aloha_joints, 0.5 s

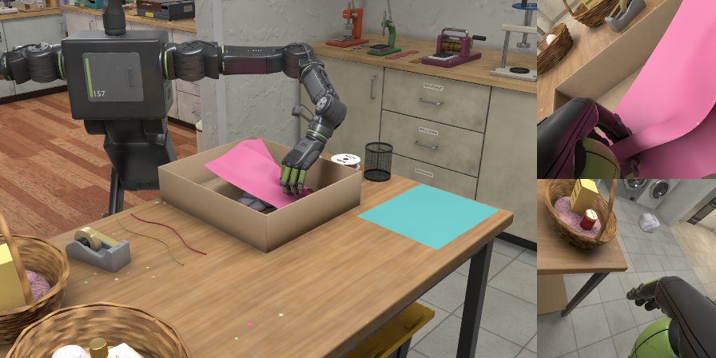R joints 71 79 -45 130 -103 88 -132, 397 -310 244, 0 0 -100, 100 0 0, 96, tips 15 -12 123, 21 106 124, 4 106 125, -13 107 122, -28 104 102. L joints 75 93 -89 83 130 -62 -70, 371 514 69, -4 -5 -100, -69 72 -1, 12, tips 17 -37 123, 21 -58 125, 4 -71 124, -12 -61 121, -28 -65 110. Torso joints 376. Camera 1760 454 699, -92 0 -40, 0 100 -1
[1.304, 1.631, -1.554, 1.453, 2.273, -1.075, -1.218, 0.13, 0.017, -0.037, 0.123, 0.021, -0.058, 0.125, 0.004, -0.071, 0.124, -0.012, -0.061, 0.121, -0.028, -0.065, 0.110, 1.247, 1.382, -0.789, 2.274, -1.805, 1.537, -2.312, 1.00, 0.015, -0.012, 0.123, 0.021, 0.106, 0.124, 0.004, 0.106, 0.125, -0.013, 0.107, 0.122, -0.028, 0.104, 0.102, 0.376]

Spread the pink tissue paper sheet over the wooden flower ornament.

[1.240, 1.601, -1.608, 1.499, 2.300, -0.937, -1.243, 0.00, 0.016, -0.045, 0.120, 0.021, -0.051, 0.123, 0.004, -0.071, 0.124, -0.012, -0.062, 0.122, -0.028, -0.064, 0.109, 1.247, 1.382, -0.789, 2.274, -1.805, 1.537, -2.312, 1.00, 0.015, -0.012, 0.123, 0.021, 0.106, 0.124, 0.004, 0.106, 0.125, -0.013, 0.107, 0.122, -0.028, 0.104, 0.102, 0.376]
